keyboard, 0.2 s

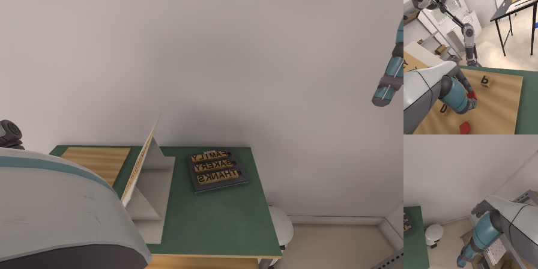R 325 119 302, 0 100 0, 75 0 66, 119, tips 21 -14 152, 30 130 154, 6 130 155. L -621 604 411, 2 100 -3, -74 3 67, 7, tips 21 -38 153, 24 -77 155, 9 -54 82. Base. Camera 1493, 0 60 80, 100 0 0

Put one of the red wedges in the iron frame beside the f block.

L> d41 r32 w15 i1 q8 x7 thumb 0 2 0 index 0 -2 0 middle 0 -1 -1
